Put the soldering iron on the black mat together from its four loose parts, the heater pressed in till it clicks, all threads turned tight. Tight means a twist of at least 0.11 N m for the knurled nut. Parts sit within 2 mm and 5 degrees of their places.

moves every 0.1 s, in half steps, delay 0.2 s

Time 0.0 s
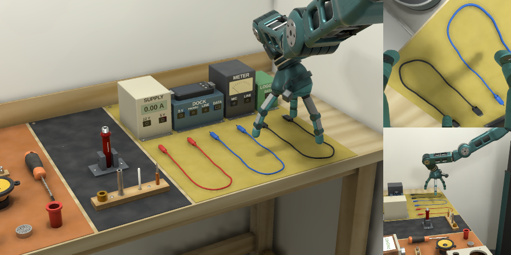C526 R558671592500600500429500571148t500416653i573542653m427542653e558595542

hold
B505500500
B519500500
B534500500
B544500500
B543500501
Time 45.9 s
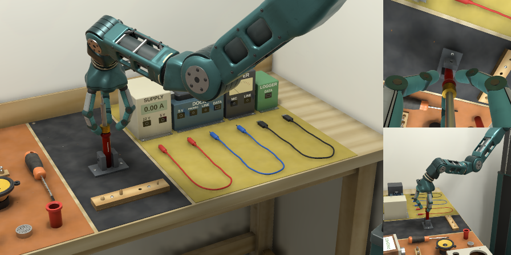C526 R452660580500600500523500403035t500477652i520512652m473515655e509607524

R476496470m499500500
R483498460
R491500456
R499500460i490494498
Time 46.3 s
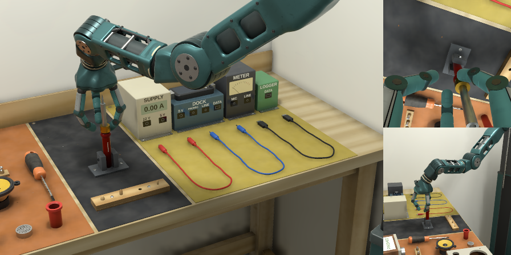C526 R447660580500600501523501403033t500477652i525514654m482511651e504603524

R514502468i490494497
R528502478i496498499
R538500493i501500500
R544500505
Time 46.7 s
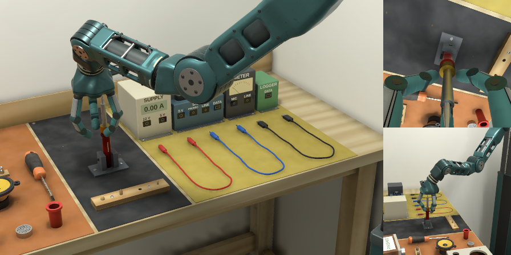C526 R447660572500600501523501403030t500477652i520511652m480511652e507608519

R546504517t500506498
R538504523t500511497
R520500530t500511497
R504498534t500504499
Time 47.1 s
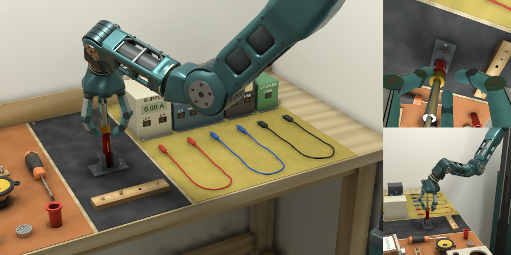C526 R453660573499600501523501403034t500470654i520511652m480511652e512613518

R486500532t500499500
R474500534t500497501
R466500530m506497499
R466502518m510494497
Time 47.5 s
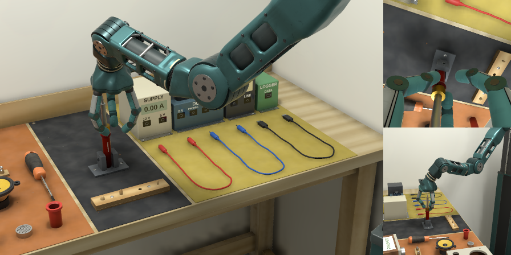C526 R456660577500600499524499403033t500479652i520512652m475515653e512611522

R466500502m510494497
R470498486m504498499
R476496472m499500500
R481498462m498501501
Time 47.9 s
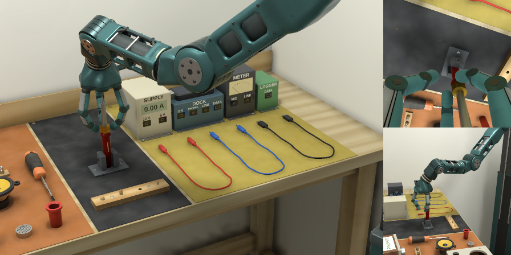C526 R448661582500600500523500403030t500477652i520512652m481511652e506604525

R491502454i495497498
R499502454i491495497
R513500464i489494497
R528500478i495497499
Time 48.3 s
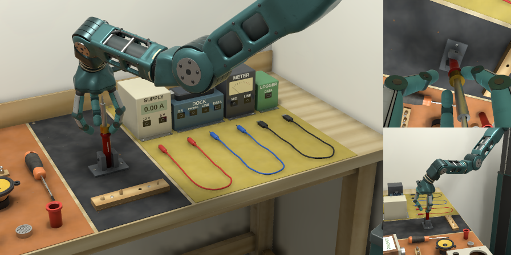C526 R447660576500600500523500403036t500477652i528516655m480511652e505605522

R538500493i499500500
R542502507i502501501
R548504521t500505499
R550504531t500508498
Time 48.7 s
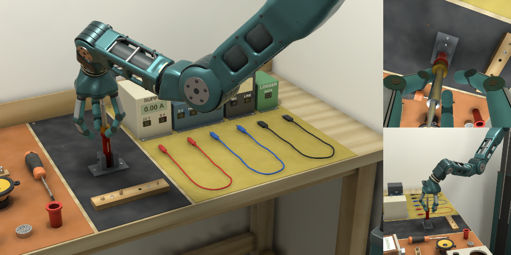C526 R448660571498600501524501403032t500472654i518510652m480512653e509611517

R538502531t500510497
R512496534
R486500532t500499500
R470502532
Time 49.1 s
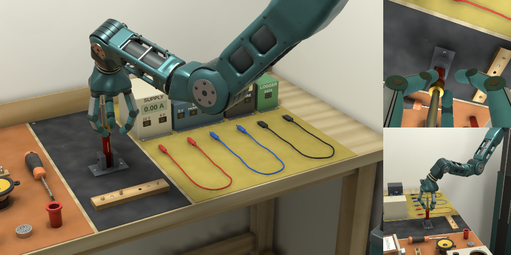C526 R456660576499600500523500403029t500477652i520511653m480512653e513612520

R458498529
R460500521m508495497
R480502498m510494496
R500498478m505497498
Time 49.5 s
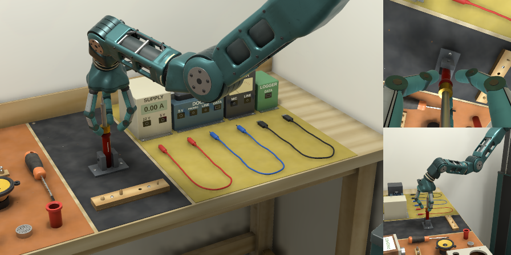C526 R452660579500600500524500403035t500477652i520512653m473516655e509607523

R508496470m501500500
R506498478m498501501
R502500492
hold
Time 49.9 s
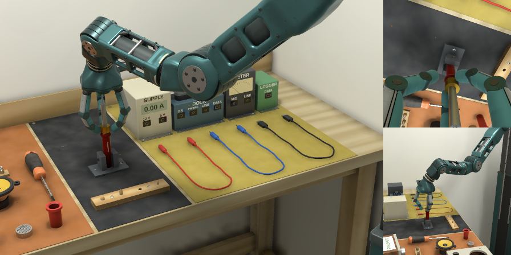C526 R450660578500600500523500403029t500477652i520512653m481511652e508608522

R498502504
hold
Rt500502500i497498500m502499500
Rt500505500i495497500m504498500
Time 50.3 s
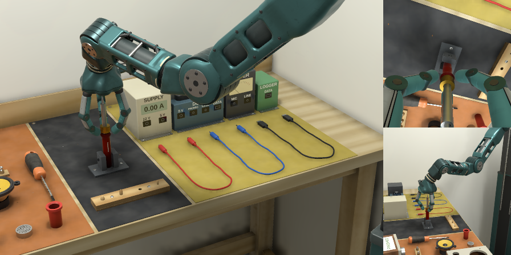C526 R451661577500600500523500403030t500477652i520512653m480512652e509609521

hold
Rt500505500i495497500m504498500
Rt500505500i495497500m504498500
Rt500499500i499499499m504498500
